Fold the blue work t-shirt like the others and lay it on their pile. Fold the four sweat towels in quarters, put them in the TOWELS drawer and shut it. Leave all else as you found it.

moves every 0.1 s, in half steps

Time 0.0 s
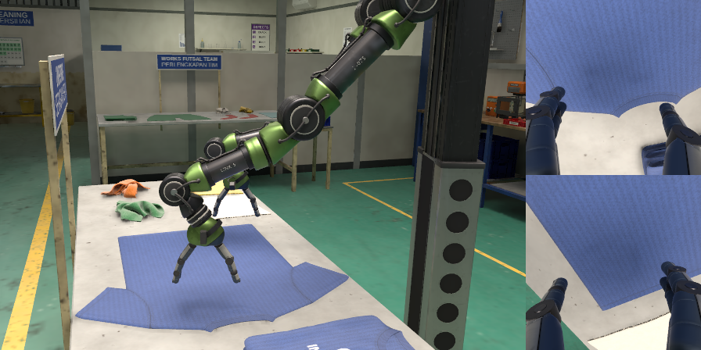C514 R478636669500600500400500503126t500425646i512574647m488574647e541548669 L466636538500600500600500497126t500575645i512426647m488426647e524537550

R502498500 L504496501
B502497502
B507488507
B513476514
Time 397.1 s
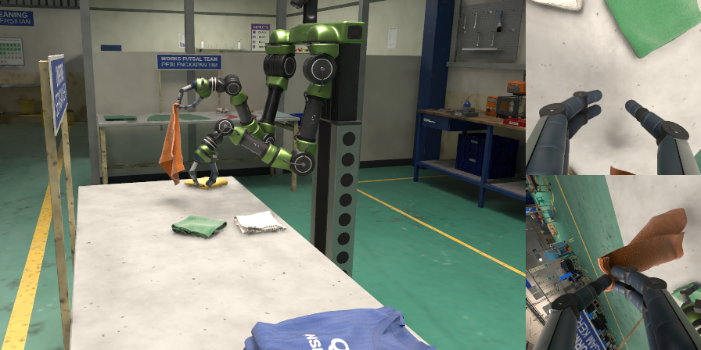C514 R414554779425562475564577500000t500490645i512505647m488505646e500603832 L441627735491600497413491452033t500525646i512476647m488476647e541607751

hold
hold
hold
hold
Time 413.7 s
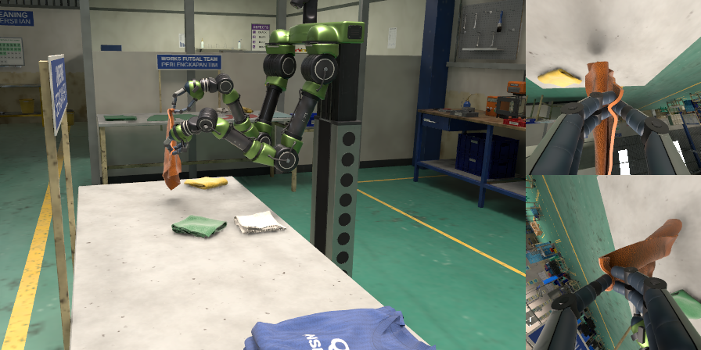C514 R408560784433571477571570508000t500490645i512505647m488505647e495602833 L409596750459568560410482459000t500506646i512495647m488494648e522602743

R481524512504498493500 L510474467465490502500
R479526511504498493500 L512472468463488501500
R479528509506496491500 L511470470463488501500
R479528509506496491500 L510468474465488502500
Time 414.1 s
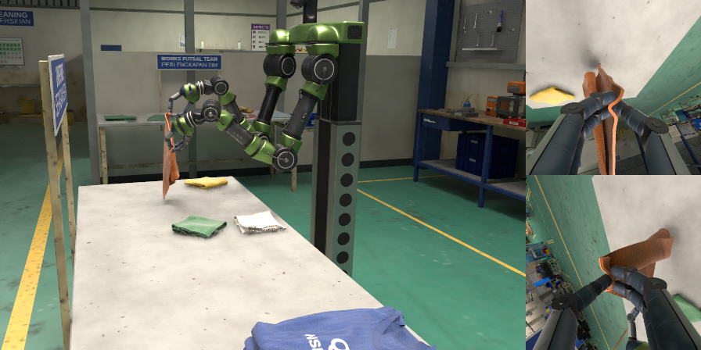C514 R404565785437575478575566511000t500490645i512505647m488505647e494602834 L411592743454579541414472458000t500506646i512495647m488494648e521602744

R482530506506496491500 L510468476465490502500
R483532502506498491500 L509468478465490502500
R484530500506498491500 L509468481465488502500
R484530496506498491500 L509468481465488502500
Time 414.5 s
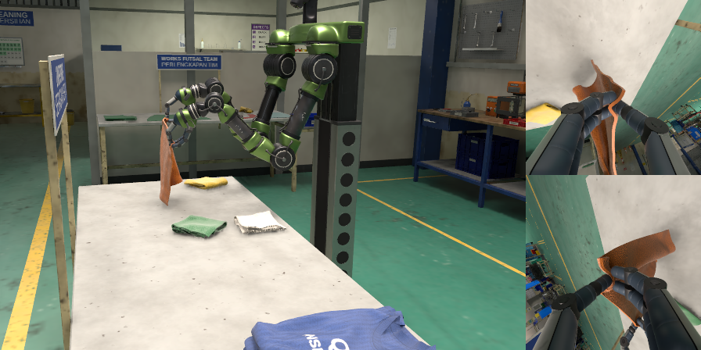C514 R400570786442579480578561515000t500490645i512505647m488505647e492601835 L412587739452585521417462460000t500506646i512496647m488494648e520601746

R484530496506496493500 L506470485463488501500
R484530496506496493500 L505470487465490502500
R485526494504496493500 L504474491467490500500
R487522495504498493500 L504476491469490501500
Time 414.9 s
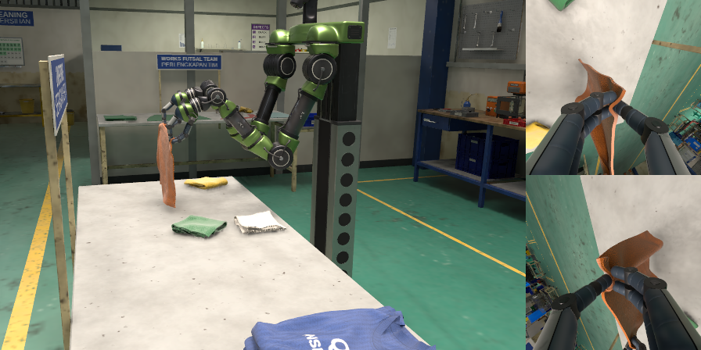C514 R397576785446582481580557518000t500490645i512506647m488505647e491601835 L413582736450587500419454463000t500505646i512496647m488494648e518601748

R492518492504498493500 L502480492473492502500
R494514492503498495500 L501484494477494501500
R496512493503498497500 L503488495481494502500
R497510495503498497500 L503490497485494501500
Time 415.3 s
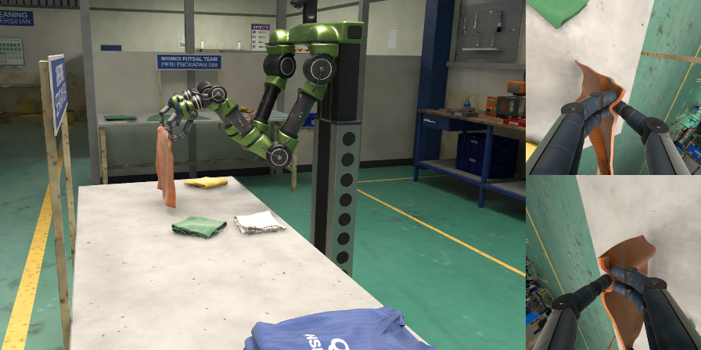C514 R396579783449584482582554520000t500490645i512506647m488505647e490600834 L413580734450585486421448467000t500505646i512496647m488494648e517600750

L502494499489496502500
hold
hold
hold
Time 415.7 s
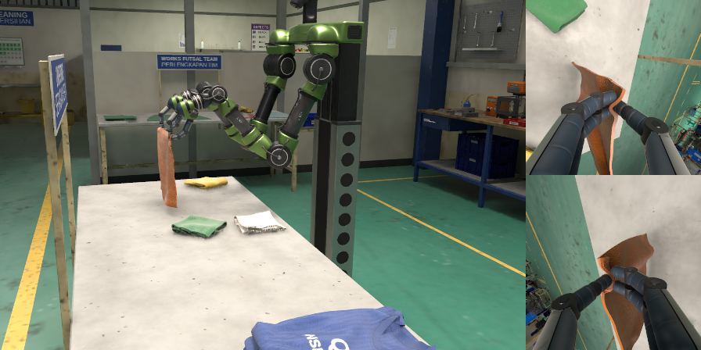C514 R396579783450585482582553521000t500490645i512506647m488505647e489600834 L412579734450585483422447467000t500505646i512496647m488494648e518600751

hold
hold
hold
hold
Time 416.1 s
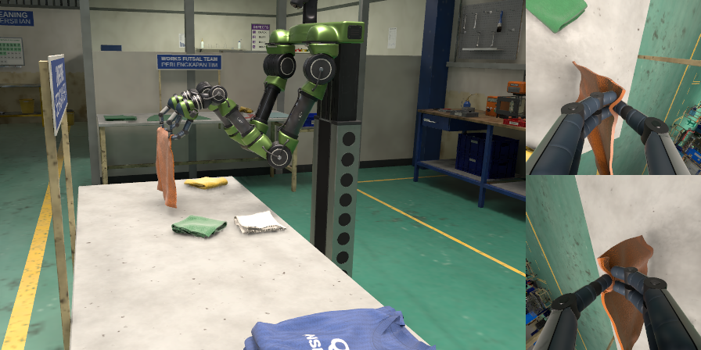C514 R396579783450585482582553521000t500490645i512506647m488505647e489600834 L412579734450585483422447467000t500505646i512496647m488494648e518600751

hold
hold
hold
hold
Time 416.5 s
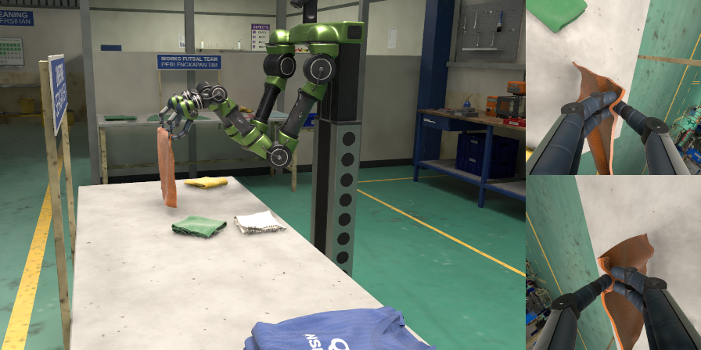C514 R396579783450585482582553521000t500490645i512506647m488505647e489600834 L412579734450585483422447467000t500505646i512496647m488494648e518600751

hold
hold
hold
hold
hold
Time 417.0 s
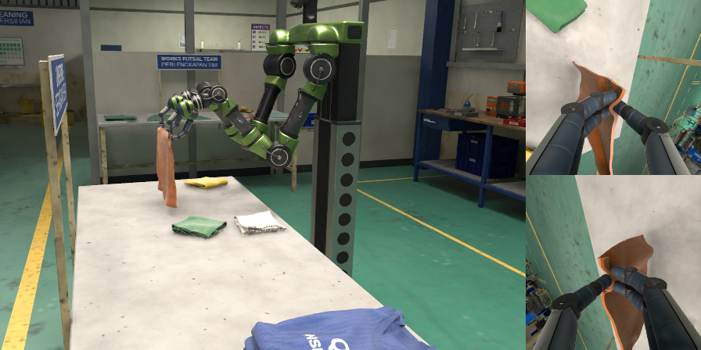C514 R396579783450585482582553521000t500490645i512506647m488505647e489600834 L412579734450585483422447467000t500505646i512496647m488494648e518600751

R490500500500502500500 L493498494
R479500501 L485500486
R471502501498504500500 L478502480
R469504503 L476506480502498500500
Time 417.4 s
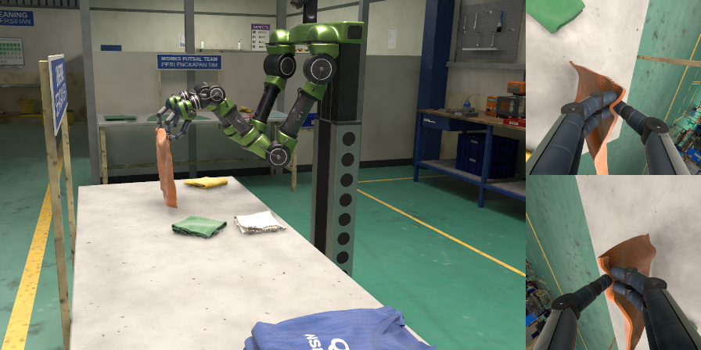C514 R393580783450585483583553520000t500490645i512506647m488505647e488599833 L410580732450585483422447467000t500505646i512496647m488494648e516600750

R473510502498504500500 L481508483
R483514502 L489512487502498500500
R497524503499502498500 L499524496500498498500
R509532504501502496500 L510534500501500496500
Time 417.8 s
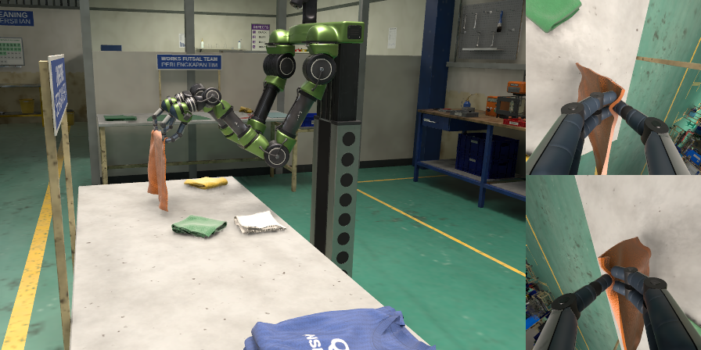C514 R389582783450585483583552518000t500490645i512505647m488505647e487599834 L407582730450585483422448466000t500505646i512496647m488494648e515599750

R519542507501500494500 L519542507501500494500
R525546508501500494500 L527546508503500495500
R532548512501500494500 L533548510503500495500
R538548513501500494500 L538548513501500494500
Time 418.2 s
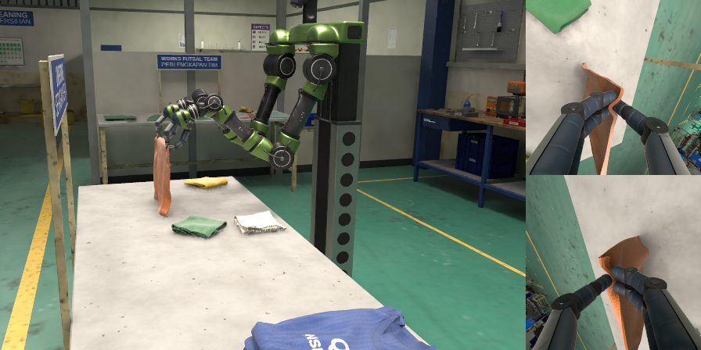C514 R392590785453587484585549518000t500490645i512505647m488505647e491601836 L411590731453587484420451465000t500505646i512496647m488494648e521602750

R543548516503500495500 L544548515501500494500
R545546517503500495500 L547546517501500494500
R549546518503500495500 L549546518501500494500
R553546519501500494500 L551544518501500494500
